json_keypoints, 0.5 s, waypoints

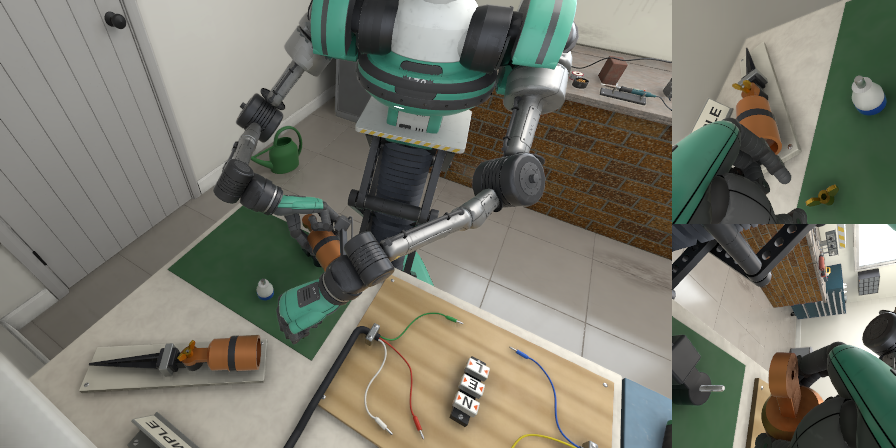R 415 -100 925, 28 55 -78, -81 58 12, 33, tips 20 24 124, 24 69 125, 7 74 124, -10 44 55, -22 42 51. L 580 -76 886, 0 0 -100, -48 87 0, 14, tips 15 -27 124, 15 -67 125, 6 -43 74, -10 -40 66, -21 -39 60. Base. Camera 857 70 1481, -66 -21 -72, -33 94 3
{"right": {"points": [381.4, -166.0, 1018.7, 436.8, -114.8, 921.7, 394.0, -84.3, 927.9], "thumb": [20.0, 23.6, 123.8], "index": [24.0, 68.5, 124.6], "middle": [7.4, 74.4, 124.3], "ring": [-10.0, 44.0, 55.3], "little": [-21.9, 41.5, 51.2]}, "left": {"points": [579.9, -76.7, 1006.0, 572.2, -61.7, 886.0, 588.4, -91.0, 886.0], "thumb": [15.2, -26.6, 124.5], "index": [15.2, -66.9, 125.1], "middle": [6.3, -43.5, 74.4], "ring": [-9.8, -39.9, 66.3], "little": [-21.1, -39.5, 59.9]}, "base": [0.0, 0.0, 0.000]}

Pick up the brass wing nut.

{"right": {"points": [381.3, -166.1, 1019.2, 430.8, -110.6, 923.1, 399.9, -88.6, 927.5], "thumb": [15.0, 59.5, 108.9], "index": [22.4, 58.3, 121.6], "middle": [5.8, 53.4, 115.5], "ring": [-10.4, 42.6, 56.0], "little": [-21.3, 41.1, 51.7]}, "left": {"points": [578.5, -78.3, 971.5, 571.6, -64.3, 851.6, 586.1, -91.6, 851.5], "thumb": [15.2, -30.6, 124.5], "index": [15.2, -64.9, 125.1], "middle": [6.0, -43.4, 74.6], "ring": [-9.9, -39.9, 66.6], "little": [-21.2, -39.5, 58.9]}}
